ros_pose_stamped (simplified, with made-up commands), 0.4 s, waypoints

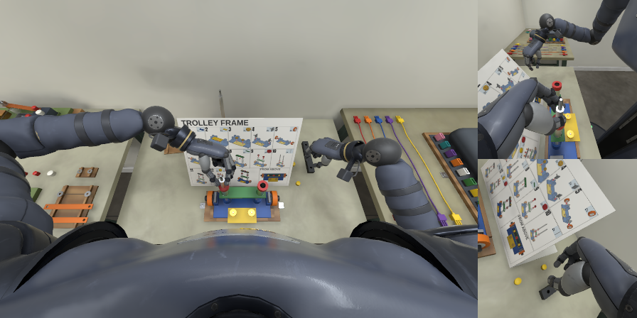R 380 -271 143, 0 1 -100, 77 64 0, 9, tips 15 30 124, 15 64 125, 6 44 75, -10 40 66, -21 39 60. L 271 47 246, -60 -21 -77, -26 96 -6, 10, tips 14 -33 124, 24 -57 126, 6 -59 126, -10 -43 56, -22 -41 51. Base. Head 0 63. Camera 113 0 691, 45 0 -89, 0 -100 0
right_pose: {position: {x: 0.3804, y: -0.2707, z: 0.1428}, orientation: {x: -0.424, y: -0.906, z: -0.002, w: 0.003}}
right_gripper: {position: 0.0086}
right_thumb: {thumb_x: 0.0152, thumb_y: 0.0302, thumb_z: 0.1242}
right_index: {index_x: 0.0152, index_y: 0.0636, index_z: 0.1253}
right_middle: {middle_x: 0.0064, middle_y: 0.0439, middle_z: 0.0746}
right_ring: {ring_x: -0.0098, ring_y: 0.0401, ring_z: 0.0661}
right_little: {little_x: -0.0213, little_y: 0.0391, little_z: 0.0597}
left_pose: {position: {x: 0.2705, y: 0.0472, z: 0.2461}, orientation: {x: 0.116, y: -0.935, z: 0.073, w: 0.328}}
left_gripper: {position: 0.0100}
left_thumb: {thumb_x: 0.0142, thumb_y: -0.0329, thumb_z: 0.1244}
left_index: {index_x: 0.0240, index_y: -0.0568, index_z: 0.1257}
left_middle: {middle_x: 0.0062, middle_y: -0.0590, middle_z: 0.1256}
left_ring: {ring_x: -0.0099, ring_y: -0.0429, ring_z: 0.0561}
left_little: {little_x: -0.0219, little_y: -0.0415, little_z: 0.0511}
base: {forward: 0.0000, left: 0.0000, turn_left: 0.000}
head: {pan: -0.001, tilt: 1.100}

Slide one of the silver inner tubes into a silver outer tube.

right_pose: {position: {x: 0.3797, y: -0.2701, z: 0.1436}, orientation: {x: -0.424, y: -0.906, z: -0.002, w: 0.002}}
right_gripper: {position: 0.0085}
right_thumb: {thumb_x: 0.0151, thumb_y: 0.0308, thumb_z: 0.1246}
right_index: {index_x: 0.0149, index_y: 0.0641, index_z: 0.1255}
right_middle: {middle_x: 0.0057, middle_y: 0.0436, middle_z: 0.0734}
right_ring: {ring_x: -0.0098, ring_y: 0.0401, ring_z: 0.0662}
right_little: {little_x: -0.0211, little_y: 0.0391, little_z: 0.0598}
left_pose: {position: {x: 0.2725, y: 0.0472, z: 0.2521}, orientation: {x: 0.117, y: -0.935, z: 0.072, w: 0.328}}
left_gripper: {position: 0.0214}
left_thumb: {thumb_x: 0.0142, thumb_y: -0.0255, thumb_z: 0.1245}
left_index: {index_x: 0.0239, index_y: -0.0652, index_z: 0.1258}
left_middle: {middle_x: 0.0062, middle_y: -0.0666, middle_z: 0.1257}
left_ring: {ring_x: -0.0099, ring_y: -0.0421, ring_z: 0.0575}
left_little: {little_x: -0.0212, little_y: -0.0405, little_z: 0.0518}
base: {forward: -0.0001, left: 0.0000, turn_left: 0.000}
